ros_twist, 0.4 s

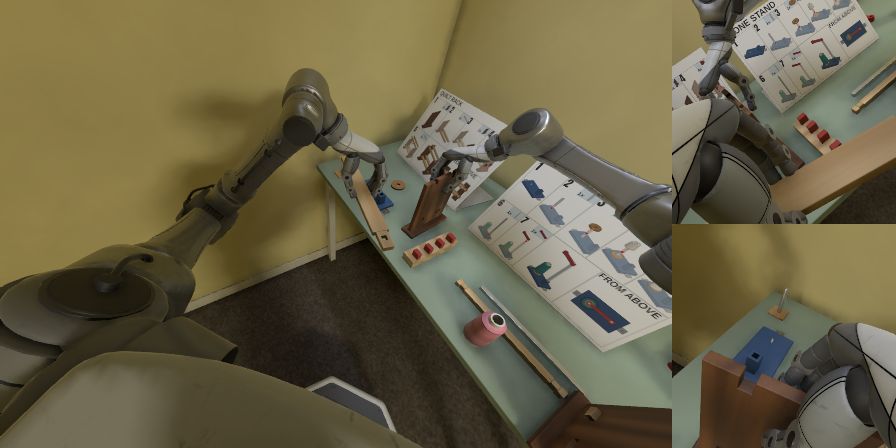R 740 -43 174, -23 15 -96, 57 82 -1, 20, tips 16 33 134, 25 70 135, 6 69 135, -12 69 132. L 538 138 251, -10 -7 -99, -60 80 0, 30, tips 15 -28 134, 25 -74 135, 7 -75 135, -11 -75 131. Base. Head 23 49. Camera 129 31 613, 60 26 -75, 39 -92 0

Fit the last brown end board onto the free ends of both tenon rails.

right_twist: {linear: {x: 0.000, y: 0.000, z: 0.000}, angular: {x: 0.00, y: 0.00, z: 0.00}}
right_gripper: {position: 0.008}
right_thumb: {thumb_x: 0.002, thumb_y: 0.012, thumb_z: 0.000}
right_index: {index_x: 0.000, index_y: -0.016, index_z: 0.000}
right_middle: {middle_x: 0.000, middle_y: -0.017, middle_z: 0.000}
right_ring: {ring_x: 0.000, ring_y: -0.001, ring_z: 0.001}
left_twist: {linear: {x: 0.000, y: 0.000, z: 0.000}, angular: {x: 0.00, y: 0.00, z: 0.00}}
left_gripper: {position: 0.015}
left_thumb: {thumb_x: 0.000, thumb_y: -0.002, thumb_z: 0.000}
left_index: {index_x: 0.000, index_y: 0.000, index_z: 0.000}
left_middle: {middle_x: 0.000, middle_y: 0.000, middle_z: 0.000}
left_ring: {ring_x: 0.000, ring_y: 0.000, ring_z: 0.000}
cmd_vel: {linear: {x: 0.000, y: 0.000}, angular: {z: 0.000}}
head: {pan: 0.00, tilt: 0.00}
